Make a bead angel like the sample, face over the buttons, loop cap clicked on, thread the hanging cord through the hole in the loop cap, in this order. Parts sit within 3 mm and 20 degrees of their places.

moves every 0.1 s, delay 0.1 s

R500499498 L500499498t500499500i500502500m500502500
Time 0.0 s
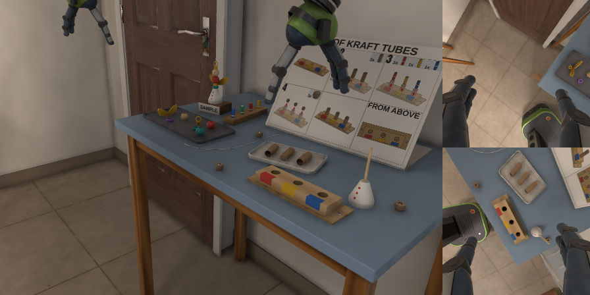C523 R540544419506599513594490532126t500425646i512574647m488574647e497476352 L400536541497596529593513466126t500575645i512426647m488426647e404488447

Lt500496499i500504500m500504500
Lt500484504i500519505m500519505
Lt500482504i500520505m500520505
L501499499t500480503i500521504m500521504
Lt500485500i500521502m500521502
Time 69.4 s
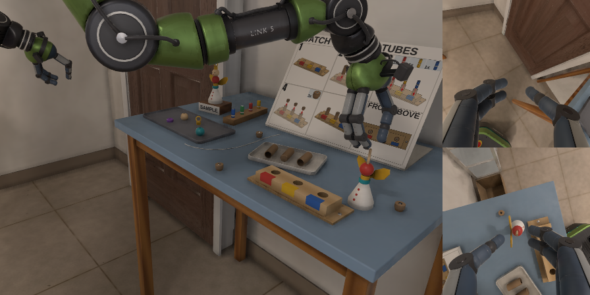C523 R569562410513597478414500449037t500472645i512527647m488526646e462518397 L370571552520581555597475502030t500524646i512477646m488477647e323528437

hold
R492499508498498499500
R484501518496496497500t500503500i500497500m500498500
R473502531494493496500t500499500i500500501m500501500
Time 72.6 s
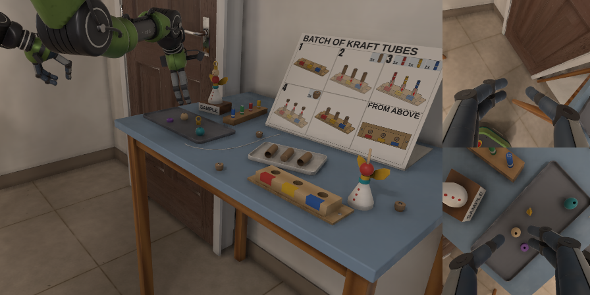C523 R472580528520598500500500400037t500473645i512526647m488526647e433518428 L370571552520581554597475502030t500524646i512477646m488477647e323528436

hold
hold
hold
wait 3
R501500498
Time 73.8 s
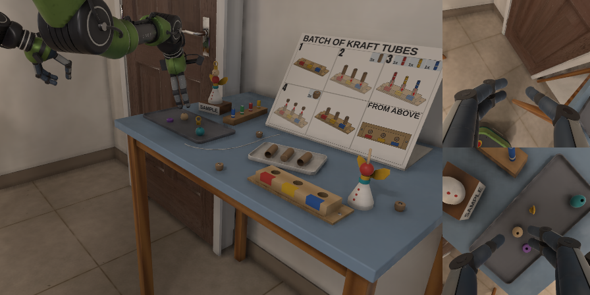C523 R472581528519598500501500400037t500473645i512526647m488526647e433518429 L370571552520581554597475502030t500524646i512477646m488477647e323528436

R497521498
R498522499
R499519499
R499515499
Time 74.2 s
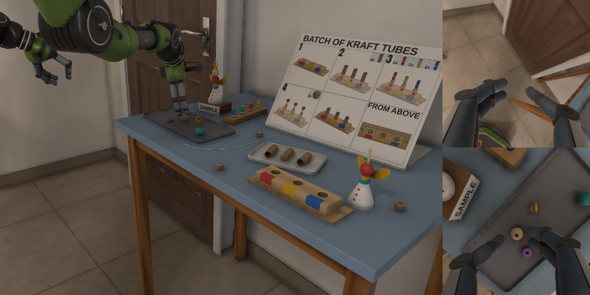C523 R472588528519598500501500400037t500473645i512526647m488526647e434518429 L370571552520581554597475502030t500524646i512477646m488477647e323528436

hold
R500503499
hold
hold
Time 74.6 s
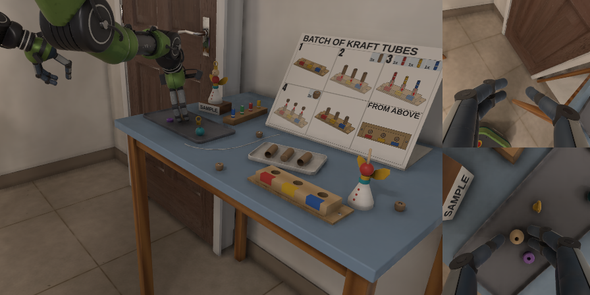C523 R472592528519598500501500400037t500473645i512526647m488526647e434518430 L370571552520581554597475502030t500524646i512477646m488477647e323528436

hold
Rt500504500i500495500m500495500
hold
Rt500504500i500495500m500495500
Rt500504500i500495500m500495500
Rt500504500i500495500m500495500
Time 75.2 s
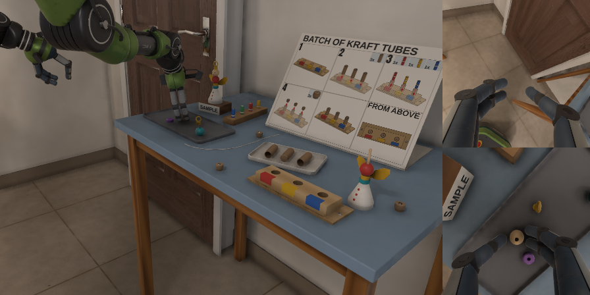C523 R472592528519598500501500400029t500476645i512522647m488522647e434517430 L370571552520581554597475502030t500524646i512477646m488477647e323528436

Rt500504500i500495500m500495500
Rt500504500i500495500m500495500
Rt500504500i500495500m500495500
Rt500504500i500494500m500495500
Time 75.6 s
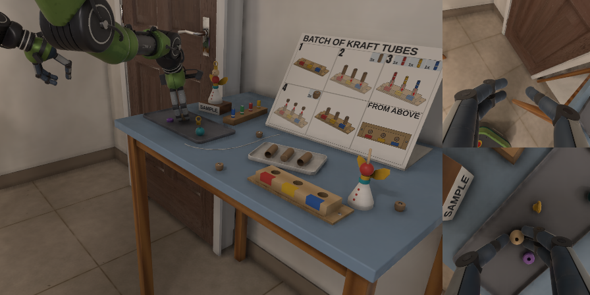C523 R472592528519598500501500400018t500481645i512517647m488517647e434517430 L370571552520581554597475502030t500524646i512477646m488477647e323528436

Rt500501499i500498499m500499499
Rt500504498i500496498m500497498
Rt500508497i500494497m500495498
Rm500494498
